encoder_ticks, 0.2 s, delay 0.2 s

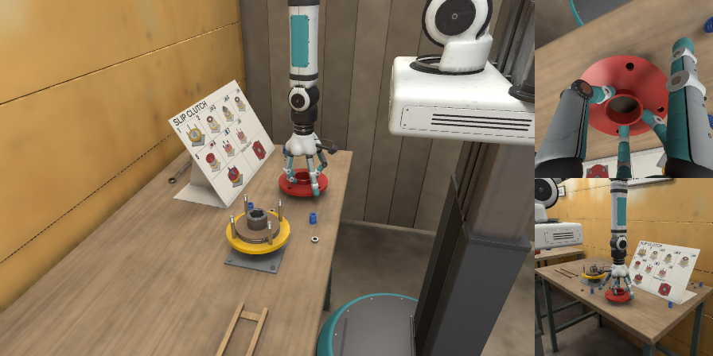R joints 11 50 131 1 -1 -27, 385 -63 49, 0 0 -100, 97 26 0, 52, tips 0 -34 146, 100 -33 140, 20 27 146, -20 28 147, -94 -31 143. Torso joints 893. Base. Camera 191 834 591, 28 -81 -51, -95 -30 -4
2173,2618,3534,2061,2042,1737,52,0,-34,146,100,-33,140,20,27,146,-20,28,147,-94,-31,143,893,0,0,2048

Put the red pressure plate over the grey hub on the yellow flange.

2118,2478,3593,2049,2123,1832,37,0,-11,135,100,-33,140,7,11,137,-8,9,137,-89,-29,145,893,0,0,2048
